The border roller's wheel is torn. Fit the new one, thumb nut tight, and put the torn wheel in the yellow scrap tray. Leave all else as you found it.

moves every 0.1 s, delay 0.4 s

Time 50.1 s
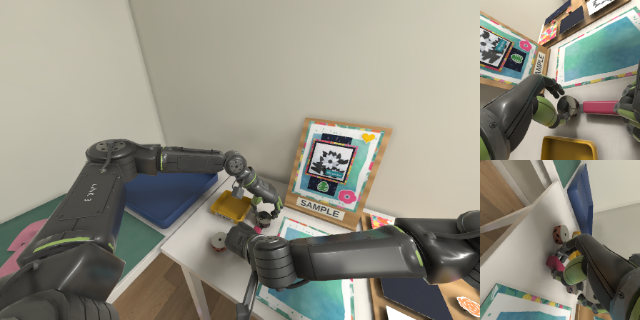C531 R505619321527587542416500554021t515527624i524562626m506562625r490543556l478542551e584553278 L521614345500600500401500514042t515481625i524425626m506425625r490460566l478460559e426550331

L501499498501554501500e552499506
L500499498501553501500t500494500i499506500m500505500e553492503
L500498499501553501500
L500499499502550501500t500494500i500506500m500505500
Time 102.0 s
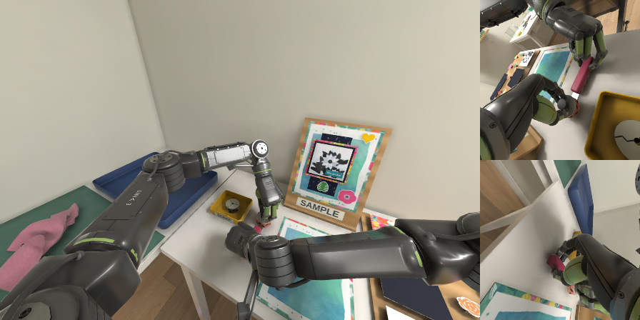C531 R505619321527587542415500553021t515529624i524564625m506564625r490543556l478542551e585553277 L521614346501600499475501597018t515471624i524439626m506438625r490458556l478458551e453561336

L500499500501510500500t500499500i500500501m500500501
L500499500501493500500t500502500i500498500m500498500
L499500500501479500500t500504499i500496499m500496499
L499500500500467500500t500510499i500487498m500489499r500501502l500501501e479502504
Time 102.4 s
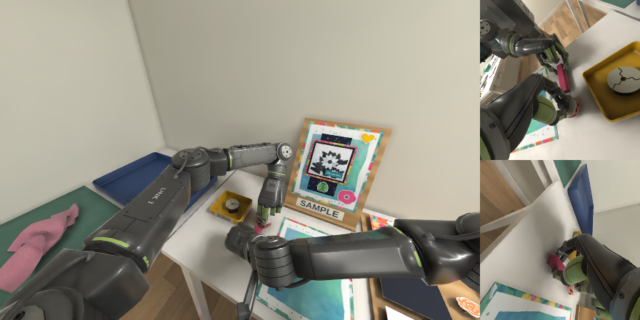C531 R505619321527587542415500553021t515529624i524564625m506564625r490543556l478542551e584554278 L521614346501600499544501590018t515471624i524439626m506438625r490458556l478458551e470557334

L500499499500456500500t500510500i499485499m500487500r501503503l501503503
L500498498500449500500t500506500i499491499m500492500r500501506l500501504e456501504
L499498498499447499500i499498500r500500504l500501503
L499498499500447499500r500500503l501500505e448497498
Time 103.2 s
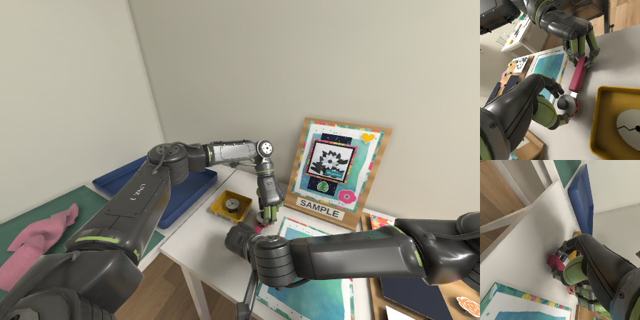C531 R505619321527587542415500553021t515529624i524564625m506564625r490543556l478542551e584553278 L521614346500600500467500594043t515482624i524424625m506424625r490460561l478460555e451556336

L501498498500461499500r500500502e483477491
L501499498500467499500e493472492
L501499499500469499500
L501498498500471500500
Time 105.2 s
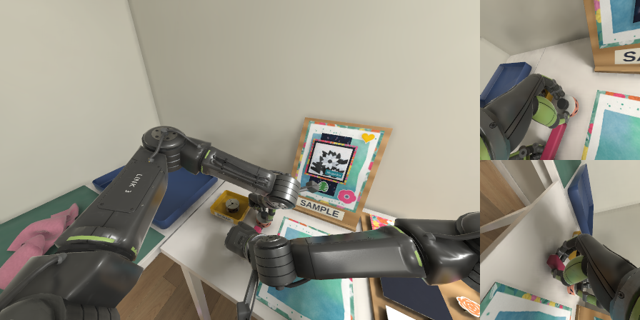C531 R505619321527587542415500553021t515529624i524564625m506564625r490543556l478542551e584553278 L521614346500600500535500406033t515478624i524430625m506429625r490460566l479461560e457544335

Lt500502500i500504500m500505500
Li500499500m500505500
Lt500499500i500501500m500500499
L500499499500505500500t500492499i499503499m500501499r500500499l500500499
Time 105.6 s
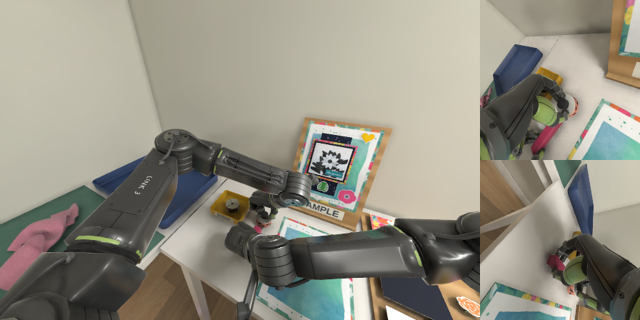C531 R505619321527587542415500553021t515529624i524564625m506564625r490543556l478542551e584553278 L521614346500600500554500416025t515474624i524435625m506434625r490460566l479461560e462546335

L500499499500512500500t501486497i499506498m500504498r500500497l500500497
L500499498500522500500t501491498i499504499m500504499l501500497e484494500
L500499498500532500500t500492498i500505499m500504499r500500497
L500499499500541500500r500500497l501499498
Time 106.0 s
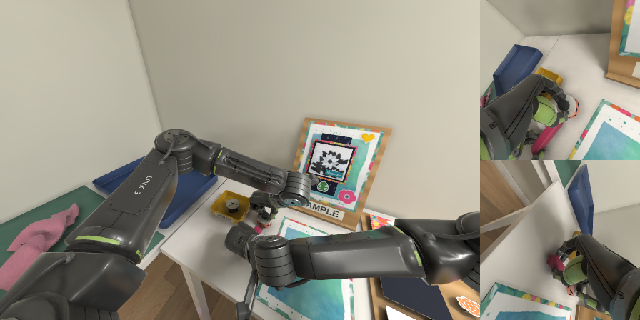C531 R505619321527587542415500553021t516529624i524564625m506564625r490543556l478542551e584553278 L521614346500600500554500416023t515476624i524436625m506438625r490460566l479461560e462546335

L500499499501548500500t499491498i499506498m499505498l500500498e457497497
L500499498501551500500t499490497i499506498r500500497l500500498
L500499498500552500500t500488497i499507498m500505498l500500498
L499499499500549500500t500488497m500506498r500499497l500499498e459504491
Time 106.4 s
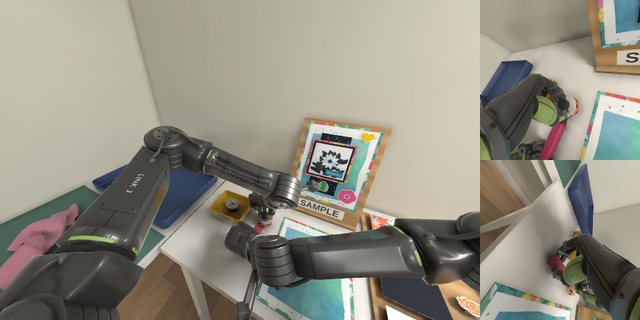C531 R505619321527587542415500553021t516529624i524564625m506564625r490543556l478542551e584553278 L521614346500600500525500403019t516472624i524437625m507438625r490460563l479461557e455544335

L499499499501544500500l500499498e472497491
L500499498500540500500l500499498
L500499498500536500500r500499499
L500499499500532499500e493499497
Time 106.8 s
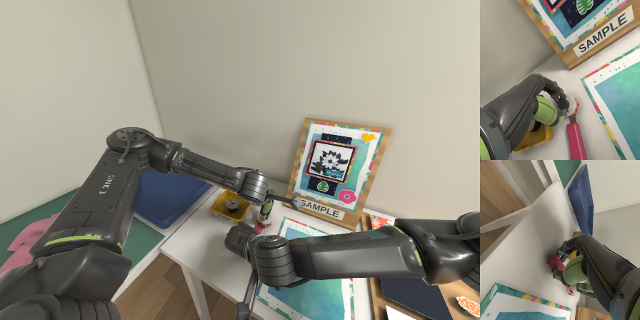C531 R505619321527587542415500553021t516529624i524564625m506564625r490543556l478542551e585553278 L522614346499600500451499413018t516471624i524437625m506438625r490460559l479460554e435544333

L500499500500531499500
L500499500500531500500r499499499l500499499e498521503
L500499499500533500500e502534506
L500499499500536500500e507539507
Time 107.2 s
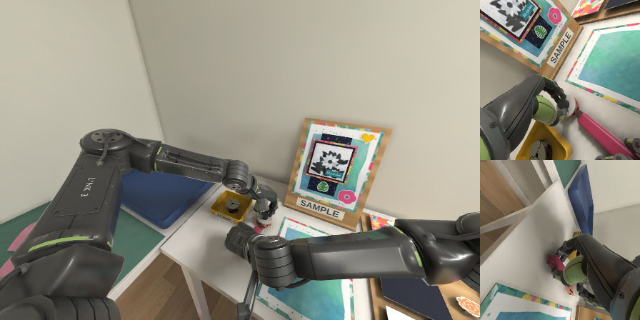C531 R505619321527587542415500553021t516529624i524564625m506564625r490543556l478542551e585554278 L521614345499600501410499457018t516471624i524437625m506438625r490459557l478459552e426544330

L500499499500540500500
L499500499501545501500
L500499498501549500500
L501499498500552500500
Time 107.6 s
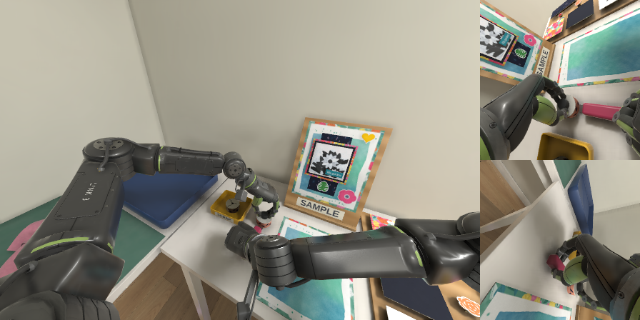C531 R505619321527587542415500553021t516529624i524564625m506564625r490543556l478542551e585553278 L521614346500600500400500503018t515471624i524437625m506438625r490458556l478458551e426551330

L501500499501553500500
L500500499501553500500e552496504
L500499499501553501500
L500499499502552501500e548493498
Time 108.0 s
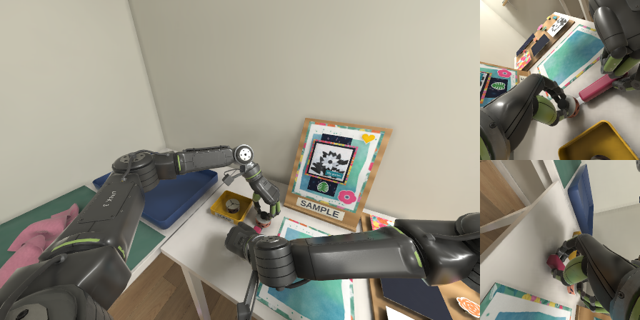C531 R505619321527587542415500553021t515529624i524564625m506564625r490543556l478542551e585554278 L521614346500600500423500564018t515471624i524438625m506438625r490458556l478458551e436561334

L500500498501549501500e540490494
L500499499501541501500e533483494
L500499499501527501500t500494499i499504499m500503499e521484495
Lt500499500i500501500m500501500
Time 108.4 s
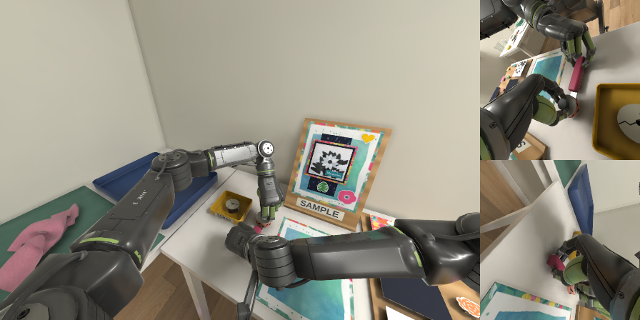C531 R505619321527587542415500553021t515529624i524564625m506564625r490543556l478542551e585554278 L521614346501600499493501600018t515471624i524438625m506438625r490458556l478458551e458561336

L500499499500495500500t500502500i500498500m500498500
L500499500500481500500t500503500i500496500m500496500
L500500500500468500500t500509500i500489500m500489500r500501502l500501501e479502503
L499499499500457499500t500509500i500489500m500486500r500500504l500502504
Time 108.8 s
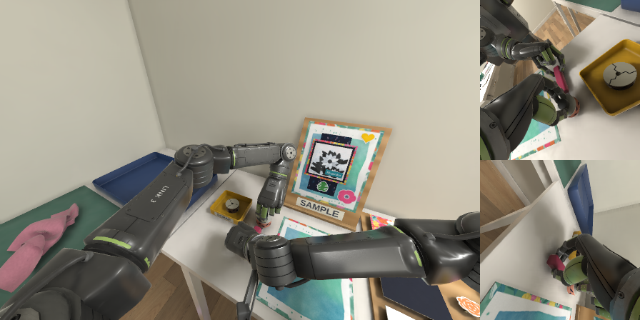C531 R505619321527587542415500553021t515529624i524564625m506564625r490543556l478542551e584553278 L521614346500600500550500586018t515471624i524438625m506438625r490458556l478458551e471555334

L499498498500449499500t500506500m500491500r500501503l501502506e455500505
L499498498500447500500m500497500r500501506l501501504
L500498499499447500500e450496498
L500499499499446499500r500501505l500500502
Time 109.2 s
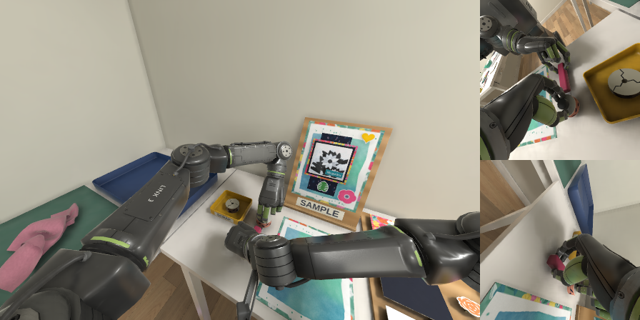C531 R505619321527587542415500553021t515529624i524564625m506564625r490543556l478542551e584553278 L521614346500600500527500596028t515476624i524432625m506433625r490458556l478458551e467555335

L501498498500447499500r500500502
L501498498500447499500r500500502l500500502e457486489
L501497498500452499500
L501497498500460499500e482477491
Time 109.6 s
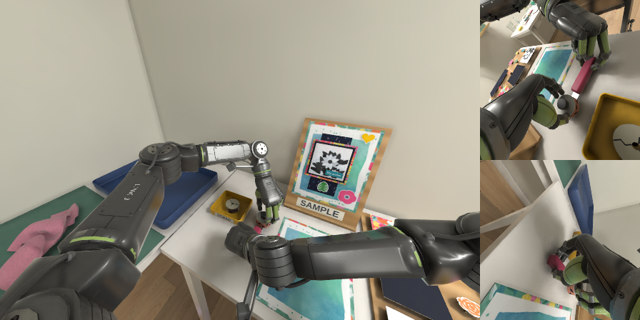C531 R505619321527587542415500553021t515529624i524564625m506564625r490543556l478542551e585554278 L521614346499600500451499587042t515482624i524425625m506424625r490460563l478460556e447555336

L501498498500467499500
L501499498500469499500l501501501e500471493
L501499498500470500500
L501498497500473500500e504483496
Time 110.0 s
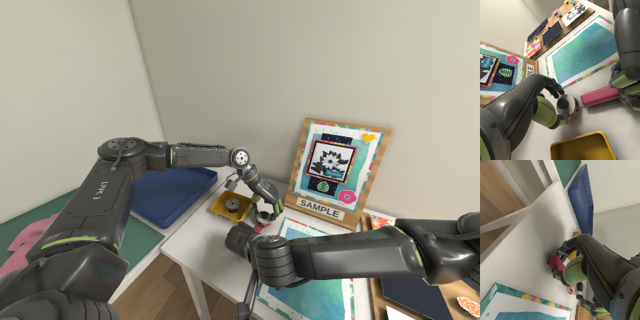C531 R505619321527587542415500553021t515529624i524564625m506564625r490543556l478542551e585553277 L521614346499600500407499536042t515482624i524424625m506425625r490460565l478460558e430549332

L500499497499473500500e499503500
L500499499499472500500e499515504
L501499500500466500500e502522507
L501499500500459500500e511524510
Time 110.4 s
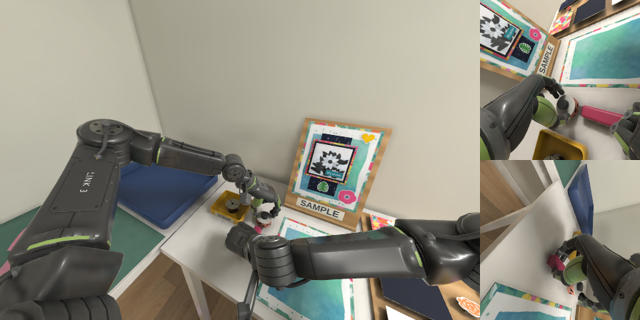C531 R505619321527587542415500553021t515529624i524564625m506564625r490543556l478542551e585554278 L521614346500600500402500480042t515482624i524424625m506425625r490460566l479461559e429536328

L501499499500454500500
L502498500500450500500
L502499499500447500500t500495500i500505500m500505500e549496508
L501499499500447501500
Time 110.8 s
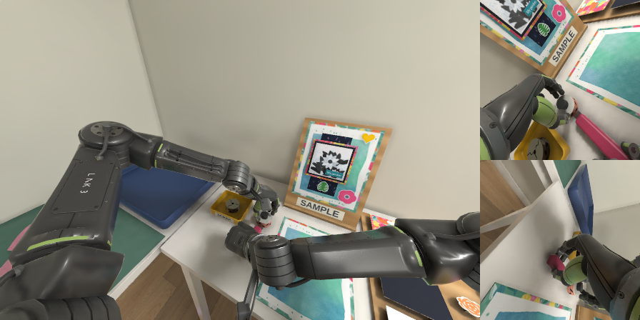C531 R505619321527587542415500553021t515529624i524564625m506564625r490543556l478542551e585554278 L521614345499600499415499447042t515482624i524424625m506425625r490460566l479461559e429541330

L500498499500451501500i500505500m500505500
L500499498500456501500t500496500i500505500m500505500e539503501
L500500498500466501500i500505500m500505500
L501499499500477500500t500496500i500505500m500505500
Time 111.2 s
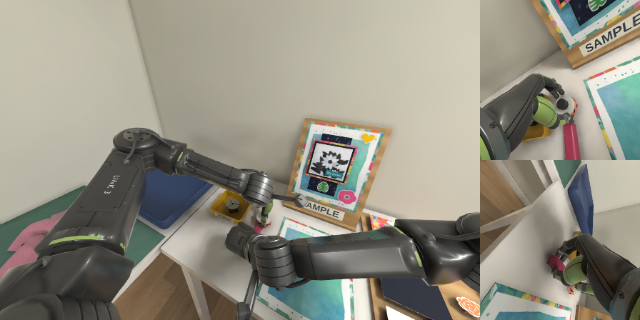C531 R505619321527587542415500553021t515529624i524564625m506564625r490543556l478542551e585554278 L522614345501600499481499402040t515481624i524425625m506426625r490460566l479461559e444544334

L501499499500488500500t500496500i500505500m500505500
Lt500496500i500505500m500505500
L500499498500499500500t499496500i500506500m501500500
Lt500499500i499501500m500501499
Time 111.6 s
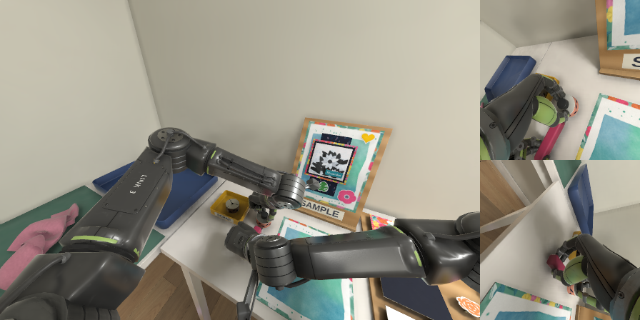C531 R505619321527587542415500553021t515529624i524564625m506564625r490543556l478542551e584554278 L521614346500600500544500410028t515475624i524432625m506433625r490460566l479461559e460545335

Lt500494498i499503499m500504498r500500499l500500499
L500499499500504500500t501490497i499505498m500507498r500500497l501500497
L500499499500512501500t501492498i499504498m500505498
L500499499500522501500t501491498i499505498m500505498r500500497l501499497e485494500
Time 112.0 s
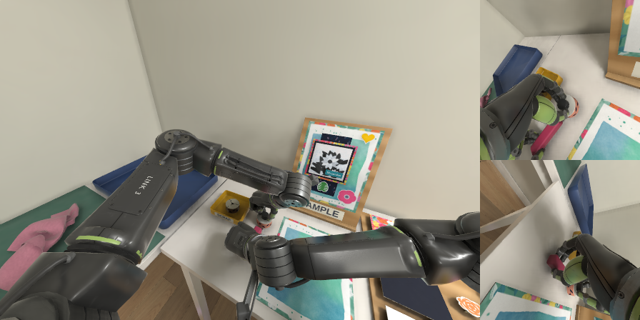C531 R505619321527587542415500553021t516529624i524564625m506564625r490543556l478542551e584554278 L522614346500600500554500416021t515472625i525437626m506436626r490460566l479461559e462546335

L500499499500531500500t499491498r500500497l501500497
L500498498500540500500l500500498
L500498498500547500500t499490498r500500497l500500498e457498498
L500499498500550500500t499489497i499506498m499505498l500500498
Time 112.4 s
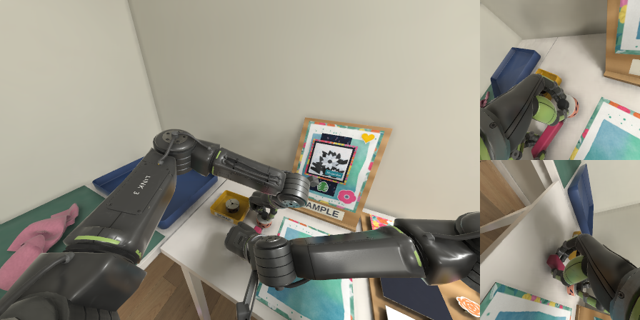C531 R505619321527587542415500553021t516529624i524564625m506564625r490543556l478542551e584554278 L522614346500600500550500413019t516471624i524438626m507437625r490460564l479461558e461546335

L500499498501551499500t499487496i499507498m499506498r500499497l500499498e452502492
L499499499501549499500l500499498
L499498499500546500500r500499498e468501491
L500498499500542500500r500499498l500499499e478495492
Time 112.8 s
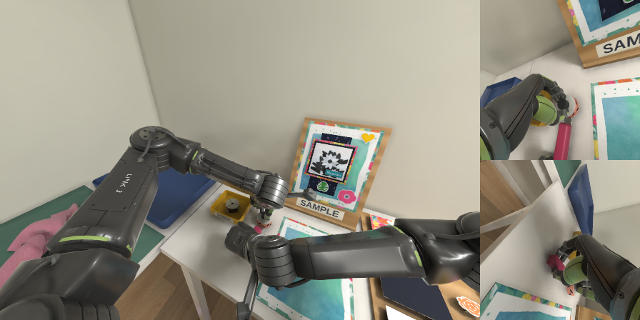C531 R505619321527587542415500553021t516529624i524564625m506564625r490543556l478542551e584553278 L522614345499600499491499400019t516471624i524438625m507437625r490460561l479461554e447544334

L500499499500537499500
L500499499500533499500
L500498500500531500500t500489497m500507497r499498499
L500499500500532500500e498519503
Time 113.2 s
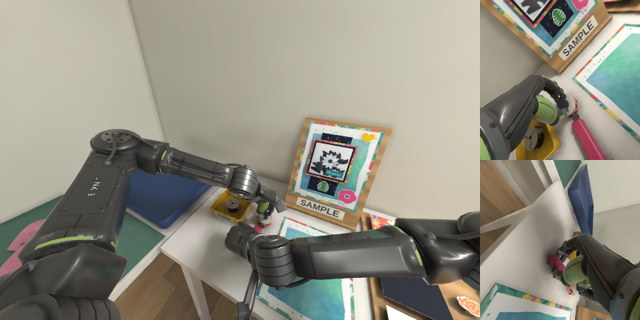C531 R505619321527587542415500553021t516529624i524564625m506564625r490543556l478542551e585553278 L521614345499600500427499432018t516470624i524437625m506437625r490459558l478460552e430544331

L500499499500534500500
L500499499500535500500
L500498499501539500500
L500499499501545500500
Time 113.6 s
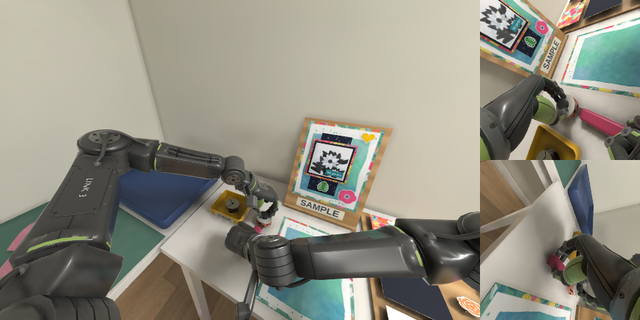C531 R505619321527587542415500553021t516529624i524564625m506564625r490543556l478542551e585553278 L521614345499600500403499477018t516470624i524437625m506437625r490458556l478459551e426544329

L501499499501549500500e535513510
L501499499500551500500
L501499499500552500500e550503507
L501500498501553500500
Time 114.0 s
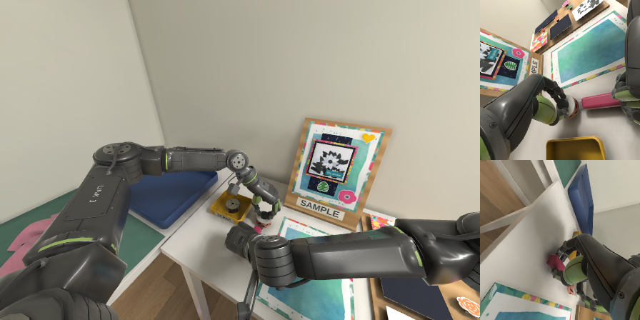C531 R505619321527587542415500553021t515529624i524564625m506564625r490543556l478542551e585553278 L521614346499600500405499531018t516470624i524438625m506437625r490457556l478459551e429554332

L500498498502547500500
L500499499501539501500m500506498
L500499499501524501500t500494499i499503499m500503499
L500499499501507501500t500501500i500499500m500499500
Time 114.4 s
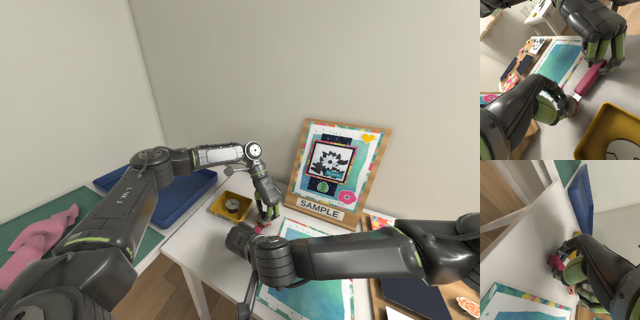C531 R505619321527587542415500553021t515529624i524564625m506564625r490543556l478542551e585554277 L521614346501600499452501588018t516470624i524438625m506437625r490457556l478459551e447558336

L499499500501491501500t500502500i500497500m500498500e494495500
L499499499500479500500t500504500i500496500m500496500
L499499499500468500500t500510500i500488500m500489500r500502502l500501502
L500499499500459500500i500490500r500501504l501503503
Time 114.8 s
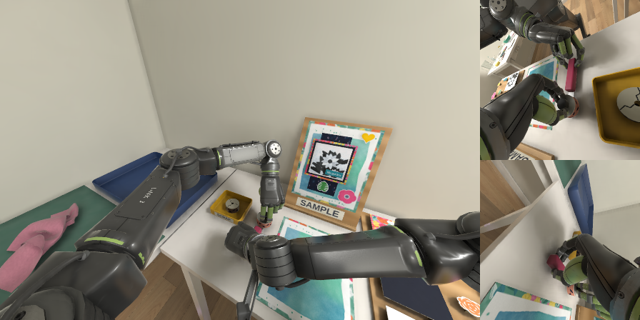C531 R505619321527587542415500553021t515529624i524564625m506564625r490543556l478542551e584553278 L521614345501600499506501600018t516471624i524438625m506437625r490457556l478459551e461559336

L500498499500455500500t499506500r501503504l501502505e457497497
L500498498500454499500m501498500r500501505
L500498498500454499500r500500504
L500498499500454499500r500500504l500500502e463491491
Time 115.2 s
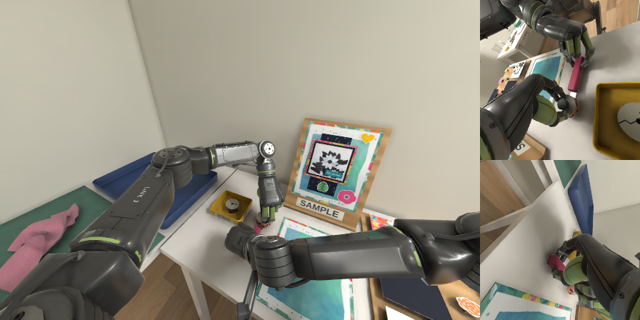C531 R505619321527587542415500553021t515529624i524564625m506564625r490543556l478542551e584554278 L521615346500600500478500598029t516476624i524432625m506432625r490458556l478459552e454559336

L501498498500456499500r500500502
L501498498500459500500r500500502l500500502e478479491
L501499498499463500500r500500502
L501498498499467499500l501500502e494477494
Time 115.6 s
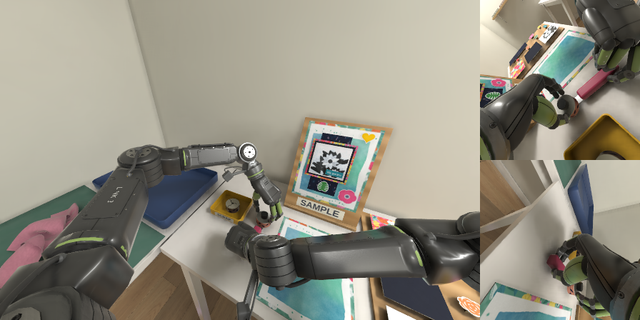C531 R505619321527587542415500553021t515529624i524564625m506564625r490543556l478542551e585553278 L521614346500600501421499561042t515482624i524425625m506425625r490460562l479461556e436557334

L501499498500474499500
L501498499500486499500
hold
hold
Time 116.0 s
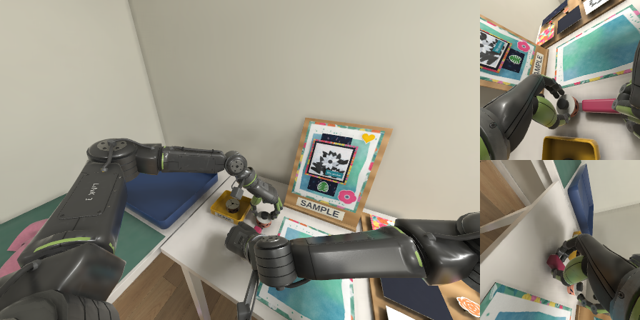C531 R505619321527587542415500553021t515529624i524564625m506564625r490543556l478542551e585554278 L521614345499600501400499503042t515482624i524425625m507425625r490460565l478461559e426549330

hold
Lt500499500
Lt501492499i499503500m500504499r500500499l500500499
Lt500499500i500501500m500501500r500500499l500499500
